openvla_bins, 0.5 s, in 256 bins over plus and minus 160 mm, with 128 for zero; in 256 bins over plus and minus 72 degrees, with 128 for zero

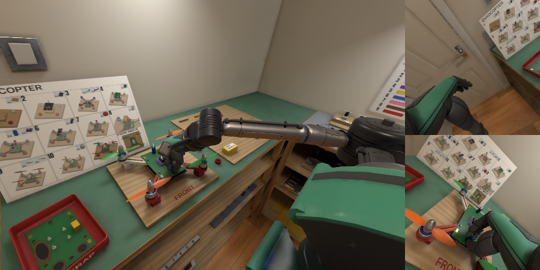R -89 98 513, -12 82 56, -69 -47 54, 3, tips 15 37 124, 24 55 125, 6 57 125, -10 43 56, -22 42 51. L -483 162 56, -11 84 53, 70 44 -56, 96, tips 15 12 123, 21 -106 124, 4 -106 125, -13 -107 122, -28 -104 102. Base. Head -46 26. Camera 1302, 10 -85 -52

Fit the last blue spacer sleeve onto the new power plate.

128 128 128 128 128 128 23 127 114 132 130 137 131 128 136 131 128 128 128 128 128 128 128 128 128 128 128 128 255 128 128 128 128 128 128 128 128 128 128 128 128 128 128 128 128 128 128 128 128
